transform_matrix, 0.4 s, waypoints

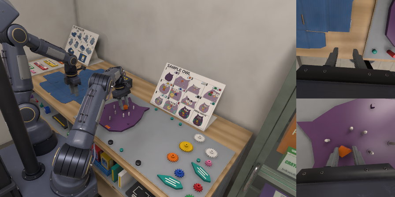R 561 72 54, 1 -31 -95, -100 -3 0, 34. L 376 333 111, 0 0 -100, 0 -100 0, 38. Base. Camera -141 -694 799, 65 53 -55, 67 -74 7
right matrix: 0.026 -1.000 0.013 0.561 -0.951 -0.028 -0.308 0.072 0.308 -0.004 -0.951 0.054; gripper: 0.034
left matrix: 1.000 -0.002 -0.003 0.376 -0.002 -1.000 0.000 0.333 -0.003 0.000 -1.000 0.111; gripper: 0.038
base: 0.000 0.000 0.000

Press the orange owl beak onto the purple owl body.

right matrix: 0.026 -1.000 0.012 0.562 -0.951 -0.028 -0.308 0.071 0.308 -0.004 -0.951 0.053; gripper: 0.000
left matrix: 1.000 -0.002 -0.002 0.375 -0.002 -1.000 0.000 0.333 -0.002 0.000 -1.000 0.112
